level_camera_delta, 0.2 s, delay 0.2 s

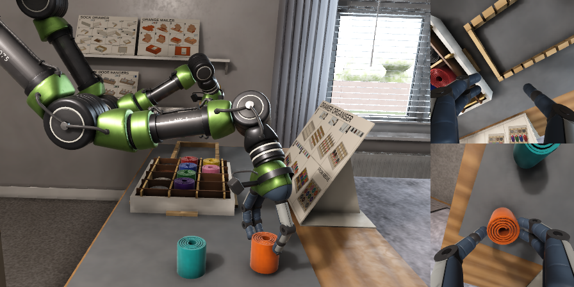R 109 340 643, 0 100 0, -51 0 86, 49, tips 0 -33 145, 12 33 147, -12 34 147. L -3 278 1290, 0 100 0, 57 0 82, 72, tips 0 45 145, 12 -44 147, -12 -44 147. Base. Camera 415, 1 24 97, 100 -4 0

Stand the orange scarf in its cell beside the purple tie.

R485447542500498500484t500517496i500487497m500486497 L500500500500500500501t500500500i500500500m500500500 B500500500
